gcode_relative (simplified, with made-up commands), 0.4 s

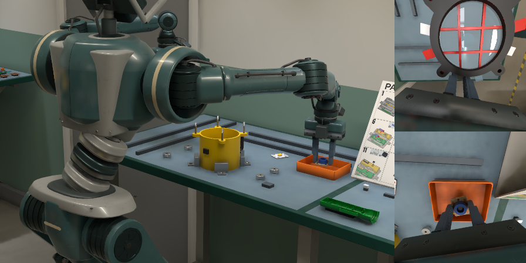R 568 -323 39, 0 0 -100, 23 -97 0, 35. L 511 241 199, 0 1 -100, -96 29 0, 15. Base. Camera -1089 -1207 659, 74 61 -28, 64 -77 1

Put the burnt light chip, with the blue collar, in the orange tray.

T1 G91 G1 X2.6 Y0.0 Z-7.7 A0.0 B0.0 C0.0 S32.1
T2 G91 G1 X0.0 Y0.0 Z0.0 A0.0 B0.0 C0.0 S0.2
